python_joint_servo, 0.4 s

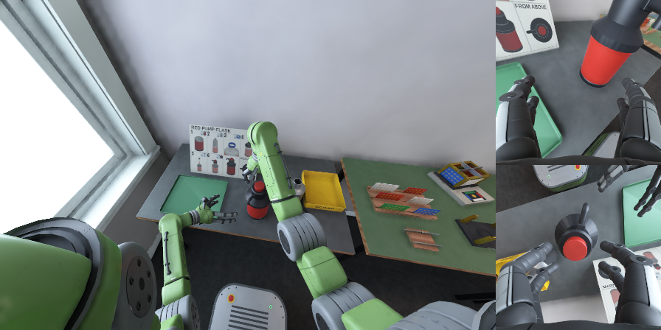R joints -28 15 55 48 105 165 55, 527 34 270, 0 0 -100, 23 97 0, 72, tips 18 -48 147, 18 41 147, -18 41 146, -18 -41 146. L joints 32 -35 43 75 89 -90 39, 462 184 104, 62 -62 -48, -62 -76 18, 126, tips 18 74 147, 18 -74 147, -18 -74 147, -18 74 147. Torso joints 767. Base. Camera 110 14 851, 65 10 -75, 16 -99 0
right.servo_j([-0.480, 0.269, 0.967, 0.831, 1.825, 2.880, 0.967])
right.gripper.move(0.072)
right.move_thumb(0.018, -0.048, 0.147)
right.move_index(0.018, 0.041, 0.147)
right.move_middle(-0.018, 0.041, 0.146)
right.move_ring(-0.018, -0.041, 0.146)
left.servo_j([0.563, -0.603, 0.748, 1.318, 1.551, -1.573, 0.678])
left.gripper.move(0.126)
left.move_thumb(0.018, 0.074, 0.147)
left.move_index(0.018, -0.074, 0.147)
left.move_middle(-0.018, -0.074, 0.147)
left.move_ring(-0.018, 0.074, 0.147)
torso.move(0.767)
base.move(0.000, 0.000, 0.000)

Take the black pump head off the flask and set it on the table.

right.servo_j([-0.479, 0.226, 1.109, 0.671, 2.008, 2.680, 1.149])
right.gripper.move(0.080)
right.move_thumb(0.018, -0.049, 0.146)
right.move_index(0.018, 0.048, 0.147)
right.move_middle(-0.018, 0.049, 0.147)
right.move_ring(-0.018, -0.049, 0.147)
left.servo_j([0.497, -0.477, 0.430, 1.156, 1.987, -1.464, 0.007])
torso.move(0.769)
